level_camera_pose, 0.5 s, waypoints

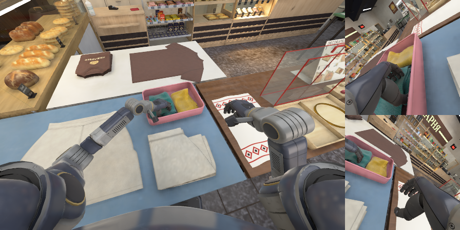R 243 414 282, 0 99 17, 0 -17 99, 45, tips 15 17 125, 21 77 125, 4 77 125, -12 77 121, -28 80 109. L -48 583 434, 16 98 15, -72 22 -66, 52, tips 15 -13 125, 20 -81 125, 4 -81 125, -13 -82 122, -27 -83 109. Base. Head 0 54. Camera 612, 0 81 58, 100 0 0
R561603320500599517500483599045t500500500i500500500m500500500r500500500l500500500 L488646358516598515428522434052t500500500i500500500m500500500r500500500l500500500 B500500500 E500500

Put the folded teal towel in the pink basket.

Rl501500500 L487646358516598513423520439096t500533495i501476500m500466498r500478500l499481494 E498500
